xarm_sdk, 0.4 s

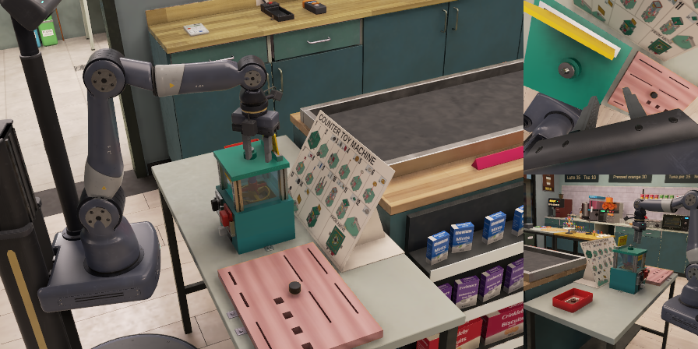R 479 -9 1069, 0 0 -100, 86 -51 0, 44. Base. Camera 376 -1390 1805, 7 87 -50, 99 -12 -7
arm.set_servo_cartesian([478.6, -9.0, 1069.4, -180.0, -0.2, 59.1])
arm.set_gripper_position(340)
base.move(0.0, 0.0, 0.0)

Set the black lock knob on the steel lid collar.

arm.set_servo_cartesian([494.7, -90.1, 1011.7, -179.8, 0.1, 76.8])
base.move(0.1, 0.1, 0.0)
